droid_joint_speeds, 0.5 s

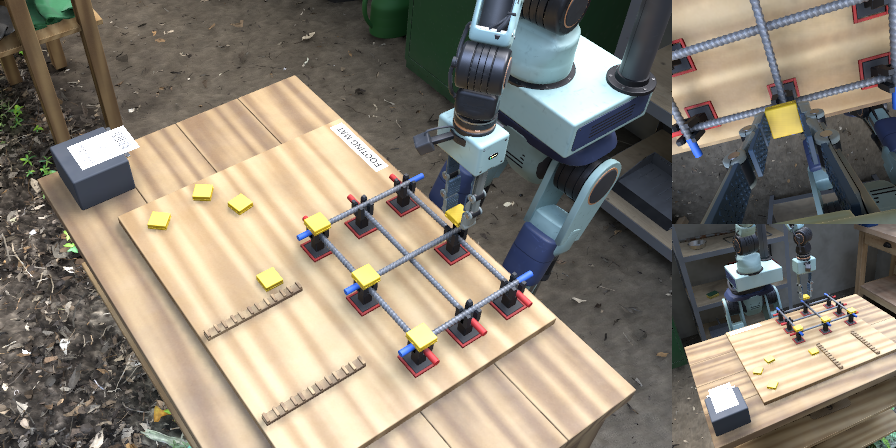R joints -9 16 19 128 -8 37 35, 353 165 979, 0 1 -100, -1 -100 -1, 33. Torso joints 406. Base. Camera 1027 765 1893, -39 -55 -73, -82 57 0

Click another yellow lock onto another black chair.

[-0.03, 0.10, -0.04, 0.03, -0.06, -0.12, 0.05, 1.00, 0.000, 0.000, 0.000, 0.000]
